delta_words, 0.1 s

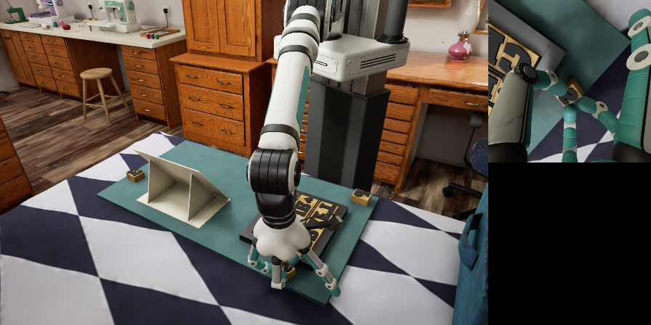R 64 538 470, 11 99 9, -79 14 -60, 22, tips 0 -19 133, 100 -32 139, 11 16 132, -11 16 132, -105 -34 136. Base. Camera 567, -2 52 86, 100 4 0

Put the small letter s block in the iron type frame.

R up 14 away 1 tipaway 0 close 15t500503498i500500500m500498499r500498499l502501502 B500500500
